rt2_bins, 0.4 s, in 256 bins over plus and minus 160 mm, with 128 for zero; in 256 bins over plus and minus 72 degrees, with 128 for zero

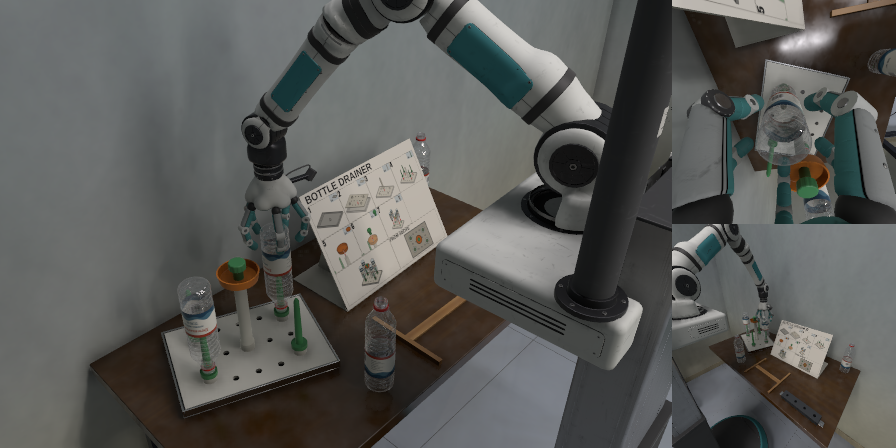R 612 152 254, 0 0 -100, -40 91 0, 84, tips 0 -50 147, 48 -16 147, 29 40 147, -29 40 147, -47 -15 147. Base. Camera -250 853 997, 58 -60 -54, -73 -69 -2

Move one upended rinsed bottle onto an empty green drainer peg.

0 128 128 128 128 128 128 137 128 133 128 124 129 128 126 125 128 130 125 128 132 130 128 128 128 128
